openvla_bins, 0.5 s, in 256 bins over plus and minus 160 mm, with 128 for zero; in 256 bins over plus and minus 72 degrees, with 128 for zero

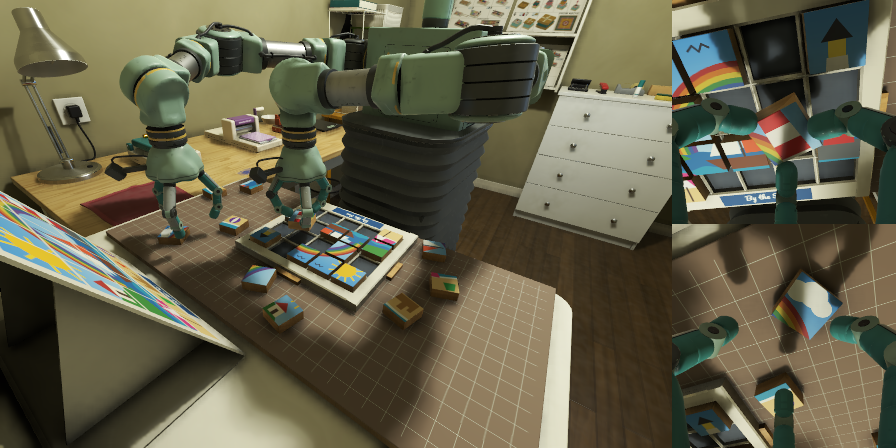R -295 -11 606, -3 86 51, -9 -51 86, 80, tips 0 -48 147, 42 24 147, -42 24 147. L -67 -12 613, -2 86 51, -96 -15 22, 44, tips 0 28 132, 28 -14 132, -28 -13 132. Base. Camera 377, 4 -86 -52

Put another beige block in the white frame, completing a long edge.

112 133 130 129 131 130 144 128 128 128 128 128 128 128 128 128 109 128 138 127 143 137 52 128 128 128 128 128 128 128 128 128 128 128 128
